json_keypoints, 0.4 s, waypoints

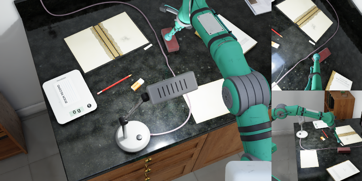R 700 529 100, 25 33 -91, 92 22 33, 40. Camera -166 284 1157, 46 22 -86, 40 -92 -2
{"arm": {"points": [670.0, 489.4, 209.0, 672.1, 522.3, 89.8, 727.2, 535.4, 109.4]}}

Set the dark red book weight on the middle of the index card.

{"arm": {"points": [714.4, 477.6, 190.5, 716.1, 510.3, 71.2, 771.5, 522.7, 90.5]}}
